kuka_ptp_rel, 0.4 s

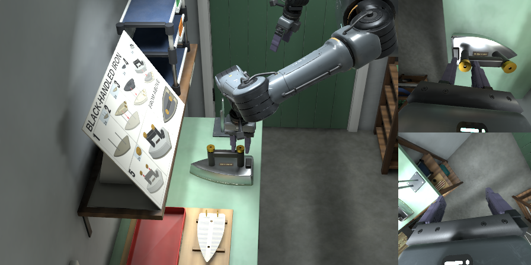R joints -1 100 -48 142 -31 -37 -33, 245 -370 1022, 27 0 -96, -47 -87 -13, 94. L joints 73 29 -109 102 -65 -20 62, 383 132 929, 0 0 -100, 99 -15 0, 36. Torso joints 672. Base. Camera 325 1468 2178, 11 -74 -66, -99 -9 -6

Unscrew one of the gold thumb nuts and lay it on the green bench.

R: PTP_REL {A1 0.02, A2 0.10, A3 0.00, A4 0.07, A5 0.00, A6 0.03, A7 0.06}
L: PTP_REL {A1 5.71, A2 -2.23, A3 -8.00, A4 1.02, A5 5.43, A6 3.29, A7 -48.71}
